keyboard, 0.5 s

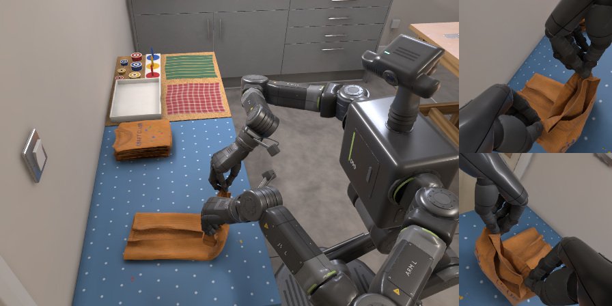R 2 753 702, -5 99 -13, -91 -10 -40, 0, tips 12 47 123, 21 46 124, 4 57 127, -13 47 122, -27 49 110. L -13 767 584, -3 99 12, 89 8 -44, 0, tips 17 -51 120, 17 -60 126, 4 -50 123, -12 -49 122, -28 -51 110. Base. Camera 1714, 1 66 75, 100 -2 0

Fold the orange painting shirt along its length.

R> a5 f3 w1 l1 L> a6 f3 B 82 -15 0.0
